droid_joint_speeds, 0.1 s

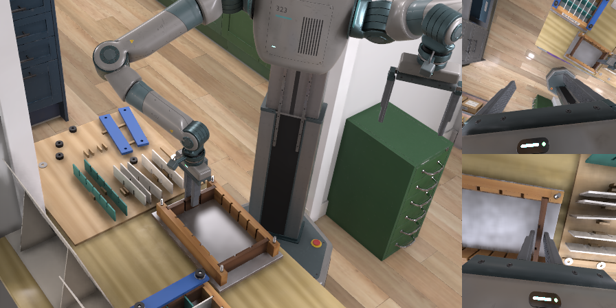R joints 66 42 -103 113 61 -71 114, 477 -206 912, 0 0 -100, -59 -80 0, 24. L joints 138 48 -120 92 -60 97 -143, 577 359 1453, 0 0 -100, 0 -100 0, 128. Torso joints 924. Base. Camera 1837 225 2320, -74 -17 -65, -28 96 7

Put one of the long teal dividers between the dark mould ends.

[0.10, 0.05, 0.05, 0.13, 0.09, -0.10, 0.02, 0.81, 0.00, 0.00, 0.00, 0.00, 0.00, 0.00, 0.00, 0.00, 0.001, 0.000, 0.000, 0.00]
